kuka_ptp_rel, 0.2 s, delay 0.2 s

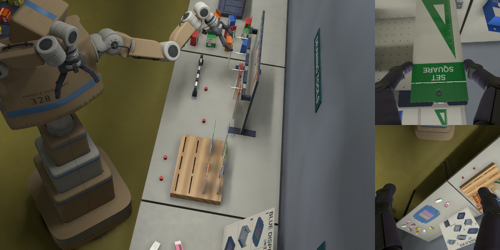R joints 156 -18 -124 50 63 107 -152, 253 49 537, 9 0 -100, 0 100 0, 126, tips 0 -74 146, 0 74 147. L joints 25 55 110 66 -33 -90 -123, 104 896 227, 47 52 -71, -74 68 1, 77, tips 0 48 146, 0 -46 147. Torso joints 577. Base. Camera 1239 -230 1729, -45 36 -82, 54 84 7

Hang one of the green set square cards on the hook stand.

R: PTP_REL {A1 0.02, A2 0.03, A3 -0.02, A4 0.05, A5 0.05, A6 -0.02, A7 0.03}
L: PTP_REL {A1 -1.63, A2 3.12, A3 -3.14, A4 -8.03, A5 3.12, A6 5.48, A7 0.58}
L: GRIP(61.7)
